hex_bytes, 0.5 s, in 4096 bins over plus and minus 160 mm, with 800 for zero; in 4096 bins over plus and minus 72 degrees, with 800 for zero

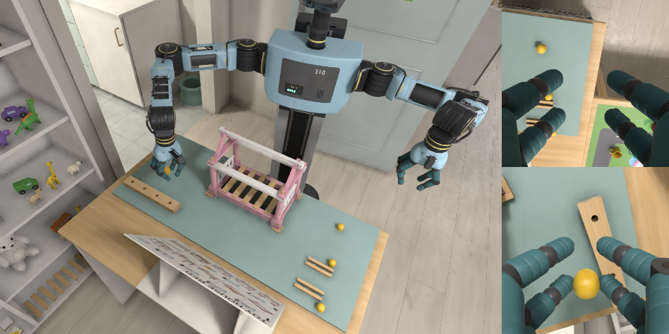R -235 782 674, -4 100 -7, -75 -8 -66, 17, tips 19 -16 131, 19 17 131, -19 19 132, -19 -18 132. L 492 642 557, 0 100 0, 92 0 -40, 34, tips 18 25 131, 19 -25 131, -19 -25 131, -19 25 131. Base. Camera 961, 4 74 67, 100 -5 0

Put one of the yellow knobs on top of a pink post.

96C5855BA8FC8233B3D998008008008008008008007E27F38008117F7801804801800800800B27800800800800800800800800800800800800800800800
